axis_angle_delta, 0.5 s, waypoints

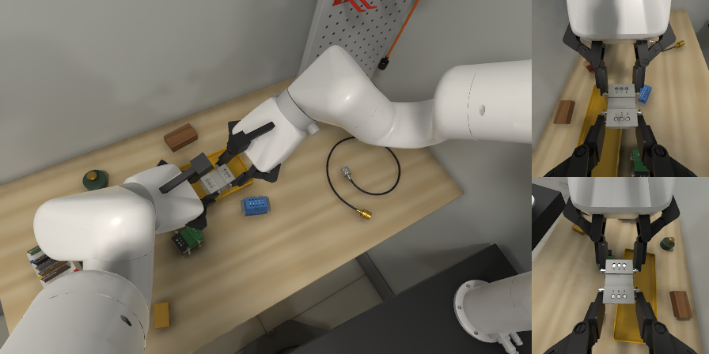R 500 61 154, -4 69 -72, 96 22 15, 41. L 483 139 153, 25 -70 -67, -97 -20 -15, 41. Camera 208 206 764, 37 -28 -89, -42 -90 11

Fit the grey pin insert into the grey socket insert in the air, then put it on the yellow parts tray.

right position: 0.1 -0.4 0.0; rotation: -0.97 0.16 -0.20 0.6; gripper: 2.6
left position: 0.0 0.3 -0.1; rotation: 0.89 0.34 -0.30 0.4; gripper: 2.6
